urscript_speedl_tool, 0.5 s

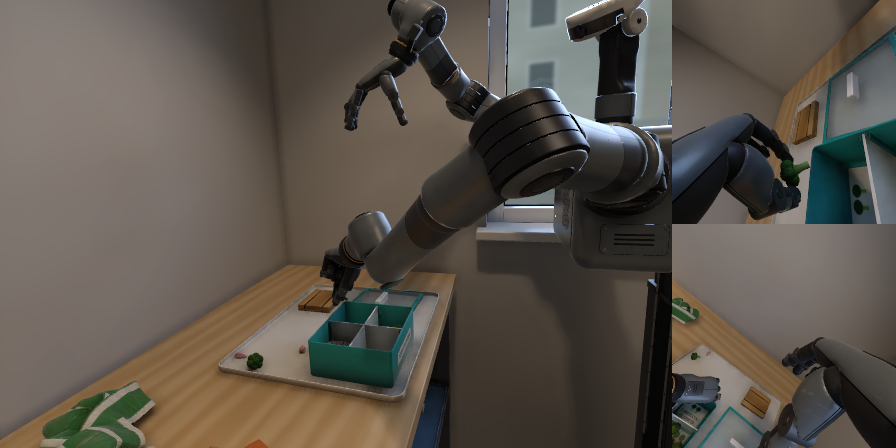R 89 -50 902, 0 100 0, -94 0 35, 96, tips 17 -13 122, 29 106 123, 6 107 125, -18 107 121. L -20 312 841, -36 92 17, 19 25 -95, 15, tips 16 -23 123, 25 -65 125, 6 -45 64, -14 -42 57. Base. Camera 427, -1 19 98, 100 6 0

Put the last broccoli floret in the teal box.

speedl(in_tool([0.000, 0.000, 0.000, 0.00, 0.00, 0.00]), a=5) # right
rq_move(0) # right
set_thumb([0.000, 0.000, 0.000]) # right
set_index([0.000, 0.000, 0.000]) # right
set_middle([0.000, 0.000, 0.000]) # right
set_ring([0.000, 0.000, 0.000]) # right
speedl(in_tool([0.030, 0.019, -0.010, 0.03, -0.02, 0.03]), a=5) # left
rq_move(240) # left
set_thumb([-0.001, 0.004, 0.004]) # left
set_index([0.000, -0.008, 0.004]) # left
set_middle([0.000, 0.002, 0.024]) # left
set_ring([0.000, 0.003, 0.019]) # left
set_base([0.000, 0.000, 0.000])
